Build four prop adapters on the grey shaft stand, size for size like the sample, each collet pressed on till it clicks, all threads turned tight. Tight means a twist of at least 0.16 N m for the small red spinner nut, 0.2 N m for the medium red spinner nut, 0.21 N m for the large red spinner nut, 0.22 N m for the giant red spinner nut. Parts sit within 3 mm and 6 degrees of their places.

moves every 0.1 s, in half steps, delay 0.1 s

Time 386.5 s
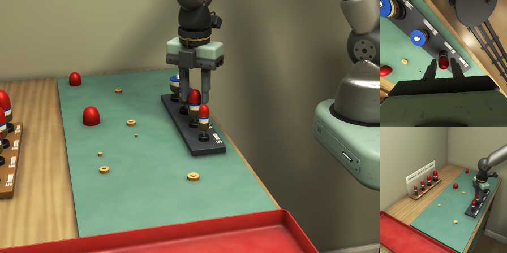C524 R505625553500600500597500477035e567514592

R500500502500392500500
R500500500500392500500
R500500500500392500500e481526552
R500500500498392500500
R500500500498396500465
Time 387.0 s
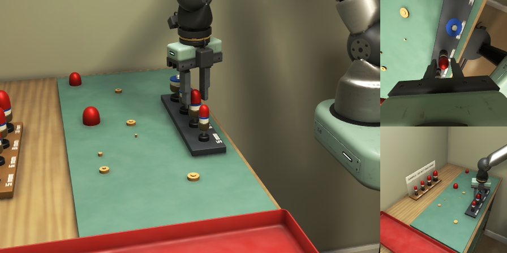C524 R505625553500600500568500573035e562520605

R500502498500430502500
hold
R500502500500496500500
R500502500500504500500
R500502500500540500500
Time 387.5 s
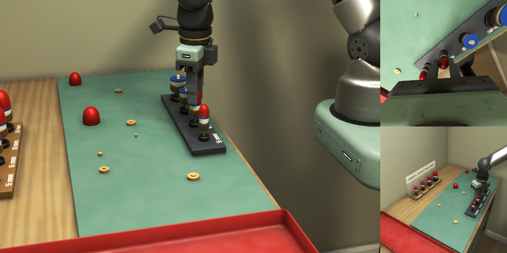C524 R505625553500600500532500595025e561523609

R500502500500582500500
R500502500500604500500
R500502500500610500500e517474452
R500502500500610500500
R500502500500608500500
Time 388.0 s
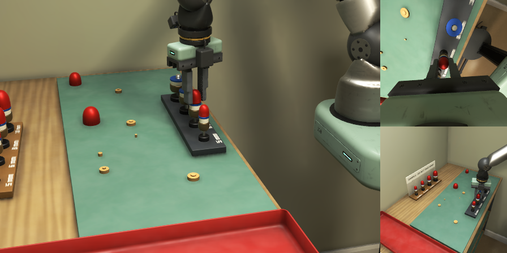C524 R505625553500600500592500539025e566515597

R500502500500608498500
R500502500500608498500
R500502500502608500500
R500502500502608500500e507492470
R500502500500608500500
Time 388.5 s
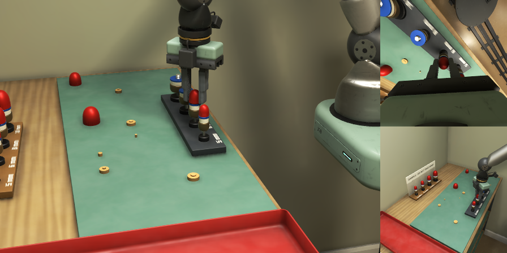C524 R505625553500600500580500440025e569512586

R500502500500608500500
R500502500500608500500
R500502500500608500500
R500502500500608500500
R500502500500608500500
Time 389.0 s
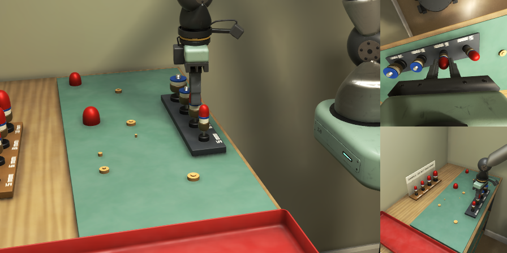C524 R505625553500600500487500401025e571510578

R500502500498608500500e502498490
R500502500500608500500
R500502500500608500500
R500502500500608500500
R500502500500610500500
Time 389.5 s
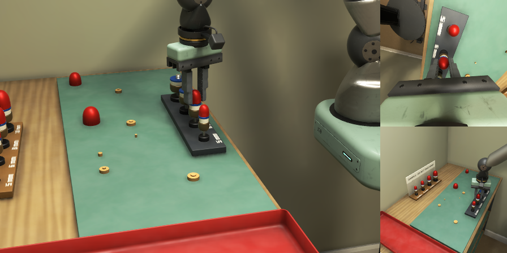C524 R505625553500600500408500461025e572510574

R500502498500610500500
R500502500500608500500
R500502500498608500500e502500496
R500502500500608500500
R500502500500604500500
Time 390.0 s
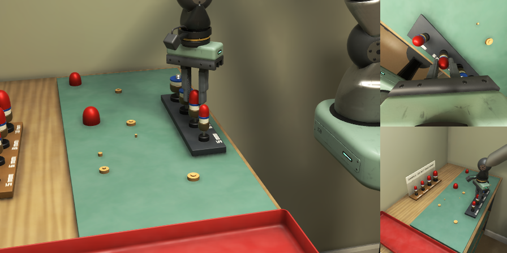C524 R505625553500600500421500561025e572509571

R500502500500570500500
R500502500500526500500
R500502500500504500500
hold
R500502500500500500510
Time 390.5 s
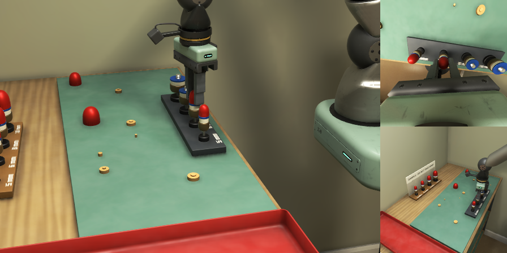C524 R505625553500600500453500588025e573509570

hold
hold
hold
R500500500500496500500
R500500500500462500500
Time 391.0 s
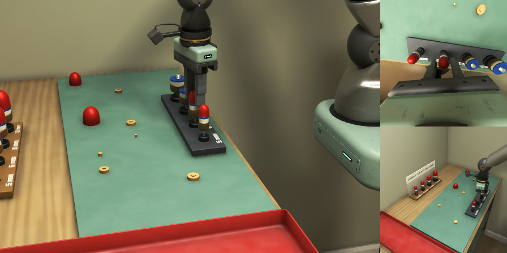C524 R505626553500600500452500588035e572509570

R500500500500418500500
R500500500500396500500
R500500500500392500500
R500500500500392500500e496502516
R500500500500392500500
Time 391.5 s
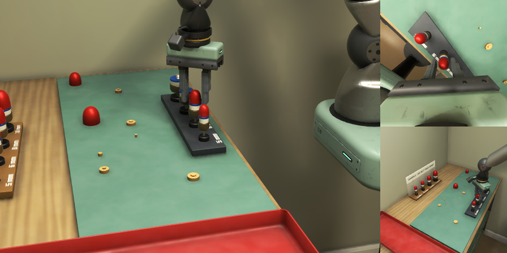C524 R505626553500600500401500514035e572510573

R500500500500392500500
R500500498500392500500
R500500500500392500500
R500500500500392500500e496502520
R500500500500392500500
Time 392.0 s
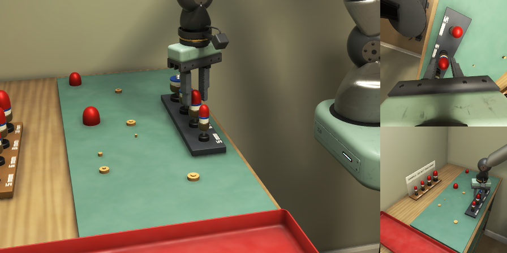C524 R505626553500600500439500421035e571510577

R500500500500392500500
R500500500500392500500
R500500500500392500500
R500500500500392500500e492506526
R500500500500392500500
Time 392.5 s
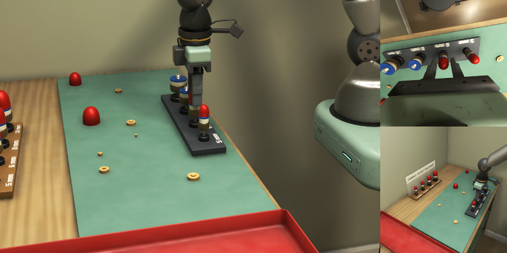C524 R505625553500600500538500408035e570511583

R500500502500392500500
R500500500500392500500
R500500500500392500500e489510534
R500500500500392500500
R500500500500392500500
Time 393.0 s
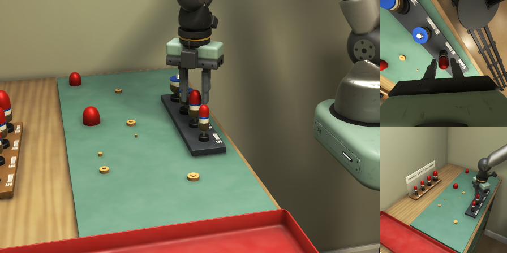C524 R505625553500600500599500488035e567513591

R500502500500392500500e485518544
R500502500500392500500
R500500500500392500500
R500500498500392500500e481530554
R500500500500396500465
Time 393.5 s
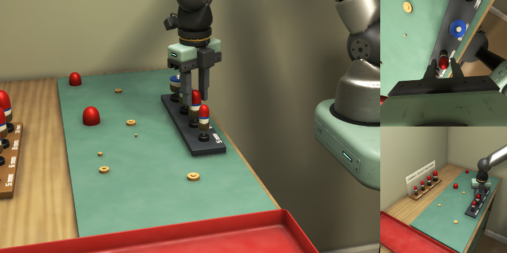C524 R505625553500600500560500580035e562520605

R500500502500432500500
R500500500498474500500
hold
R500500500500504500500
R500500500500540500500
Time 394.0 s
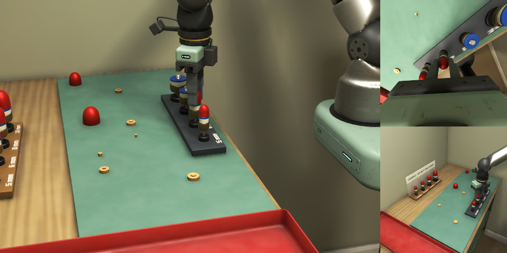C524 R505625553500600500533500594025e560523609

R500500500500582500500
R500500500502604500500
R500500500500608500500
R500500500500608500500e515478456
R500500500502608500500
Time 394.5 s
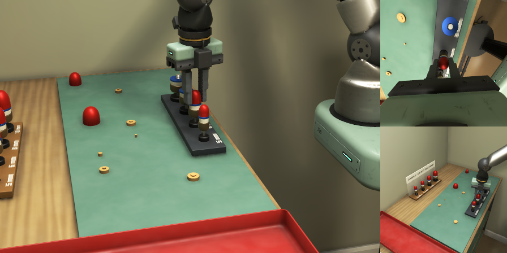C524 R505626553500600499596500529025e565515596

R500500500502608500500
R500500500500608500500
R500500500500606500500
R500500500500608498500
R500500500500608498500e506494478
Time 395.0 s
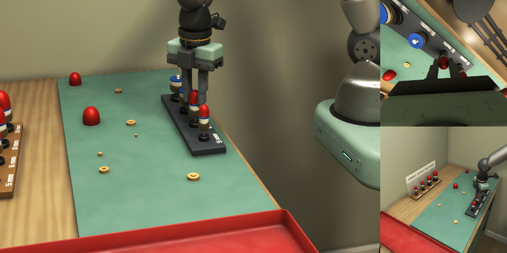C524 R504626553500600500573500431025e569512585

R502500500500608500500
R502500500500608500500
R502500500500608498500
R502500500500608498500
R502500500500608500500
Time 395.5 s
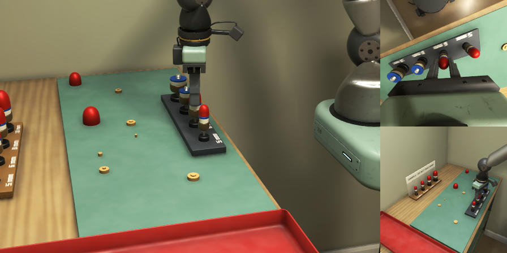C524 R504626553500600500477500403025e570510578

R502500500500608500500
R502500500500608500500e502500492
R500500500500610500500
R498500500498610500500
R500500500500608500500
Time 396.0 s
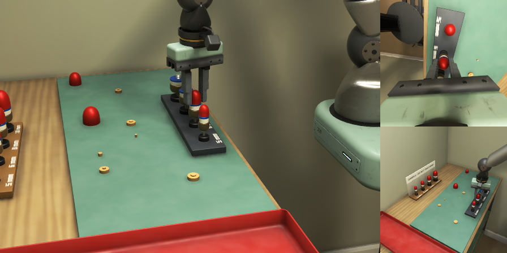C524 R505626553500600500404500471026e571510575

R500500500500610500500
R500500500500610500500
R500500500500610500500
R500500500500610500500
R500500500500606500500
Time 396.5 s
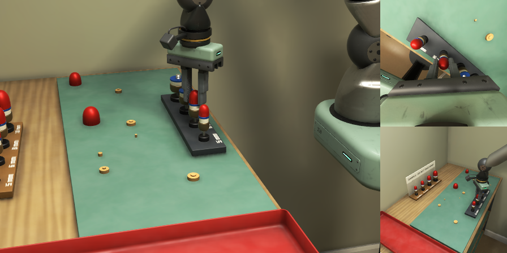C524 R504626553500600500428500569025e572510571

R500500500500572500500
R502500500500528500500
hold
hold
R500500500500500498512
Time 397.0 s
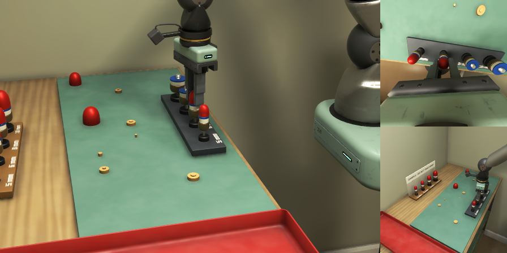C524 R504626553499600500453500588025e573509570

hold
hold
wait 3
R500470500
R496442500500492500516
R478444506500458502500
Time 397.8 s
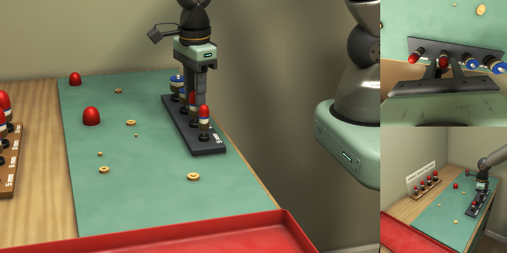C524 R504621553500600500452500588037e576508570

R456466511500422500500e482504516
R444484513500404500500
R444496515500400500500
R444504513500398500500
R444508513500398500500
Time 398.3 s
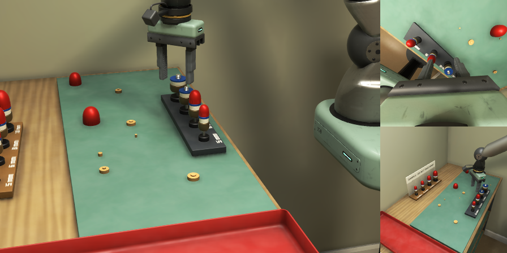C524 R492614556500600500404500527053e567511574

R444510513500400500500
R444512513500400500500e449528531
R442514513500400502500e449530535
R444514513500400502500e451532533
R446516513500398500500
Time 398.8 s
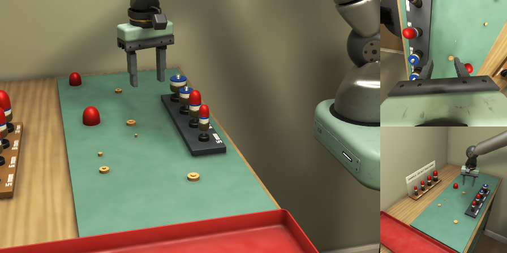C524 R476618560500600500424500435053e552519582

R444518513500398500500
R444518513500400500500
R444518513500400500500
R444520515500400502500e453552537
R444524513500400502500
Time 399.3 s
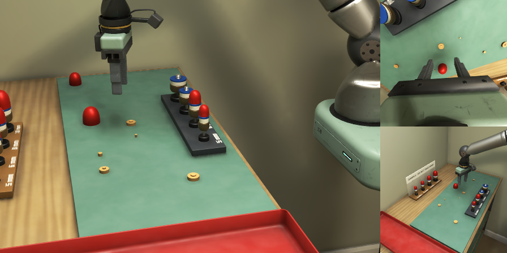C524 R460622563501600500512500401053e538532592

R444526513500398500500
R446530511500402500500
R456534511500424502500
R470532507500448502500
R486518502500472500500
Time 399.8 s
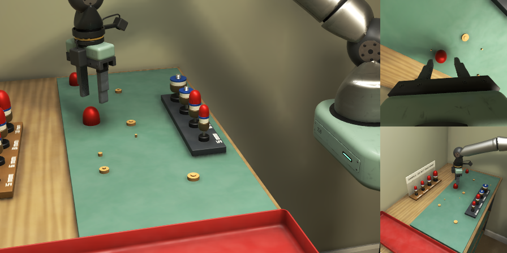C524 R446631566500600500582500443053e527547596

hold
R500500500
hold
R500504500
R500516500
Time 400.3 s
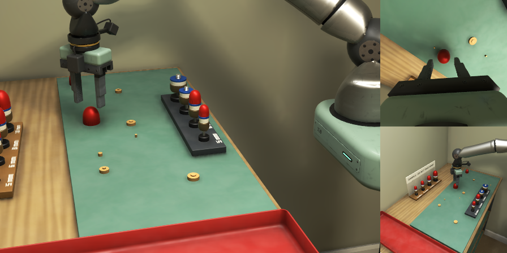C524 R445632567500600500587500450053e527548596

R500532498
R502538498e492516508
R502534500
R500528502
R500520500
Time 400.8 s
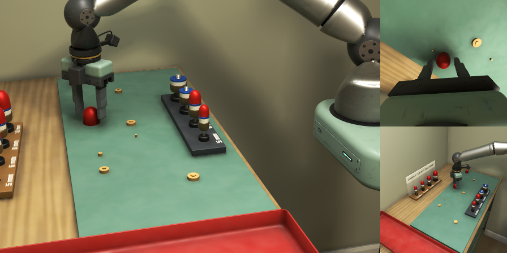C524 R445641566500600500587500450053e524552597

R500512500
R500508500
hold
hold
R500500500500500500460
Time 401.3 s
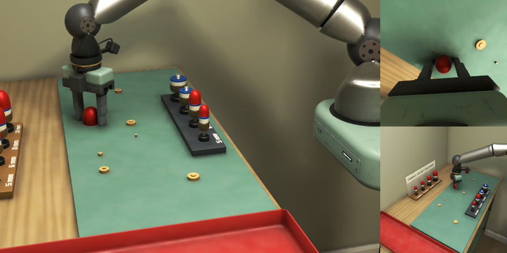C524 R445643566500600500586500450053e524553598

R500500500500500500460
R500500500500500500460
R500500500500500500490
R500500500500500500490
R500500500500500500490
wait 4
R510470506500484500500
R526444512500464500500
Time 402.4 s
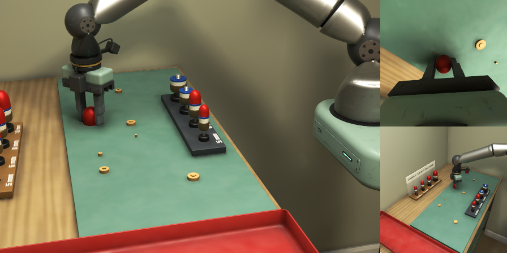C524 R446643567501600500587499451038e525551598

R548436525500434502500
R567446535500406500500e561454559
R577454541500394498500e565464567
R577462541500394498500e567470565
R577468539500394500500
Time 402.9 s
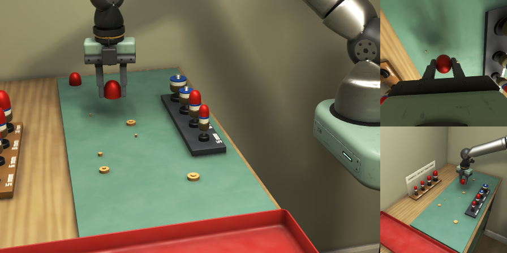C524 R462628575500600500596500528038e542539613

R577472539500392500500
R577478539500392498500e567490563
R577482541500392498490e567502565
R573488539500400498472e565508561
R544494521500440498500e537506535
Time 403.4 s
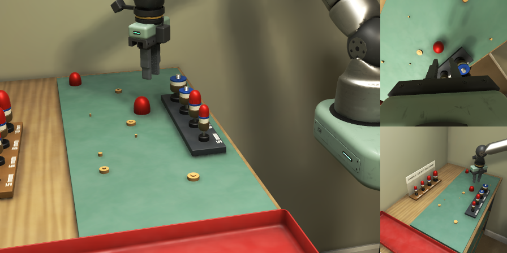C524 R483621586499600500525500597006e561537630

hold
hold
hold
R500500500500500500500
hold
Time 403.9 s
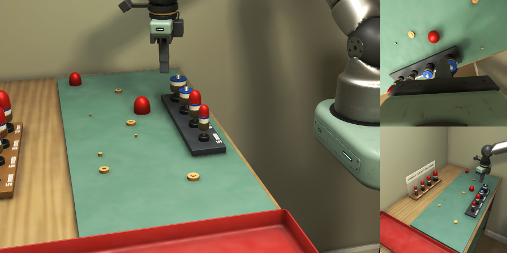C524 R487621588500600500508500600000e562537631

hold
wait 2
R480498492500500500540
R458500483500500500540
R444524477500500500540
R444548477500500500523
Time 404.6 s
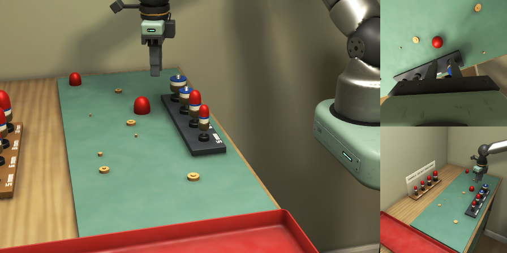C524 R479622585500600500508500600040e554540629

R460554485
R480544492
R494522498
hold
hold
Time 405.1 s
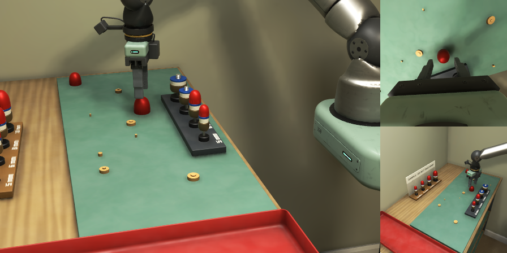C524 R473632582500600500508500600053e547546627

R500500500
R500504500
R500516498
R500532498
R500538500e488522508
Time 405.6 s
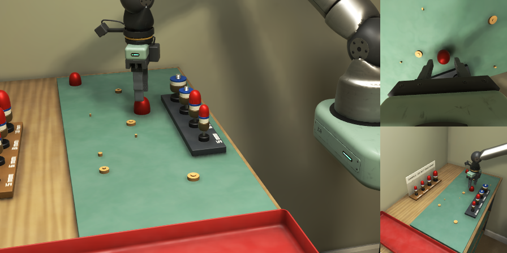C524 R473635582500600500508500600053e546547627

R500536500
R500530500
R500522500
R500514502
R500508500
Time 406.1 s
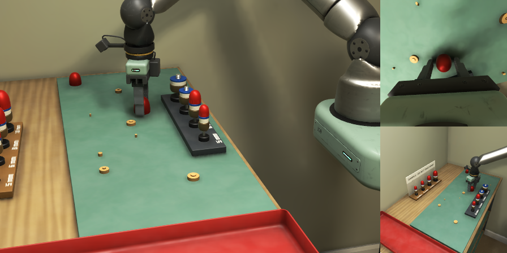C524 R473643582500600500508500600053e543551628

hold
hold
R500500500500500500460
R500500500500500500460
R500500500500500500460
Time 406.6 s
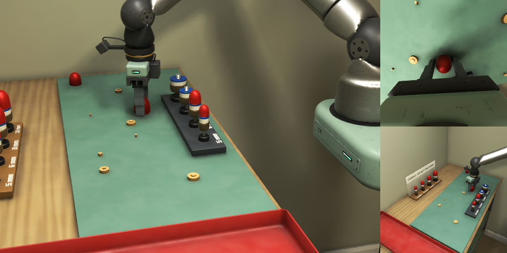C524 R473643582500600500508500600038e543551628

R500500500500500500490
R500500500500500500490
R500500500500500500490
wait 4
R504466502500498500500
R510430504500494500500
R532408513500484500500
R554406525500472500500e572456523
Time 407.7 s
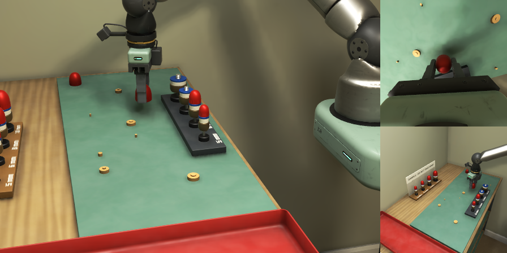C524 R476630583500600500502500600038e550544629

R577426535500462500500e587466536
R585456538500458498500
R567490531500466498500
R540518517500478498500
R518520508
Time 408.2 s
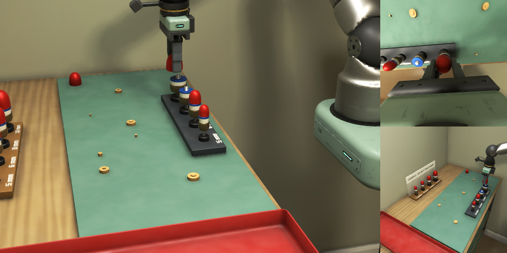C524 R494621592500600500471500596038e569539637

hold
hold
hold
hold
R498502500
R498506500
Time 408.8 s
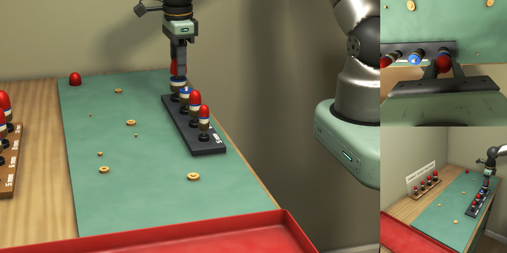C524 R495622592500600500470500595038e569539638

R500510500
R500508500
R500504500
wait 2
R500502500500548500500
R500504500500596500500
